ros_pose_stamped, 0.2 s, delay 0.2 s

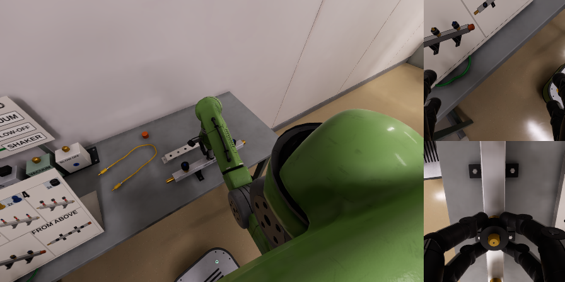R 441 -300 110, 0 0 -100, 100 -9 0, 12, tips 19 -14 147, 18 14 147, -18 14 146, -18 -14 147. L 347 431 109, 50 -35 -79, -73 -66 -18, 126, tips 18 74 147, 18 -74 147, -18 -74 147, -18 74 147. Base. Head -37 52. Camera 92 -45 747, 49 -37 -79, -60 -80 0
right_pose: {position: {x: 0.4409, y: -0.2998, z: 0.1100}, orientation: {x: 0.740, y: 0.673, z: -0.003, w: 0.000}}
right_gripper: {position: 0.0117}
right_thumb: {thumb_x: 0.0188, thumb_y: -0.0140, thumb_z: 0.1467}
right_index: {index_x: 0.0184, index_y: 0.0137, index_z: 0.1467}
right_middle: {middle_x: -0.0184, middle_y: 0.0136, middle_z: 0.1465}
right_ring: {ring_x: -0.0184, ring_y: -0.0138, ring_z: 0.1466}
left_pose: {position: {x: 0.3471, y: 0.4312, z: 0.1087}, orientation: {x: 0.852, y: -0.411, z: 0.320, w: 0.050}}
left_gripper: {position: 0.1261}
left_thumb: {thumb_x: 0.0184, thumb_y: 0.0740, thumb_z: 0.1466}
left_index: {index_x: 0.0184, index_y: -0.0741, index_z: 0.1465}
left_middle: {middle_x: -0.0184, middle_y: -0.0741, middle_z: 0.1465}
left_ring: {ring_x: -0.0184, ring_y: 0.0741, ring_z: 0.1465}
base: {forward: 0.0000, left: 0.0000, turn_left: 0.000}
head: {pan: -0.648, tilt: 0.905}

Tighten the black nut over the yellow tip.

right_pose: {position: {x: 0.4399, y: -0.2997, z: 0.1106}, orientation: {x: 0.962, y: 0.272, z: -0.001, w: 0.001}}
right_gripper: {position: 0.0112}
right_thumb: {thumb_x: 0.0187, thumb_y: -0.0136, thumb_z: 0.1465}
right_index: {index_x: 0.0184, index_y: 0.0135, index_z: 0.1466}
right_middle: {middle_x: -0.0184, middle_y: 0.0117, middle_z: 0.1457}
right_ring: {ring_x: -0.0184, ring_y: -0.0131, ring_z: 0.1466}
left_pose: {position: {x: 0.3467, y: 0.4312, z: 0.1088}, orientation: {x: 0.852, y: -0.411, z: 0.320, w: 0.049}}
base: {forward: -0.0001, left: -0.0002, turn_left: 0.000}
